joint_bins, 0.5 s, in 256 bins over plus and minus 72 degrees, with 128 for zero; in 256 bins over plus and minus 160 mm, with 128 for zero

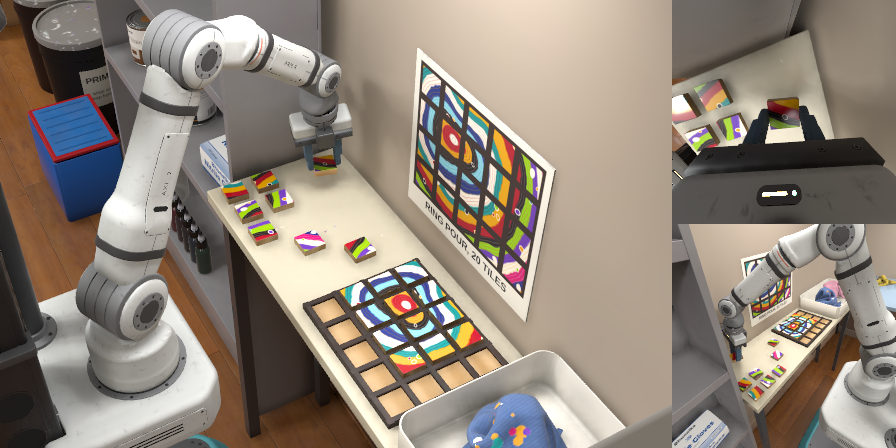R joints -23 24 106 4 43 -53, 547 219 864, 10 10 -99, 96 -28 7, 43. Torso joints 372. Camera -172 -1079 2057, 37 64 -68, 87 -50 0

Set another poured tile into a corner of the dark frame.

145 107 159 121 117 167 81 128
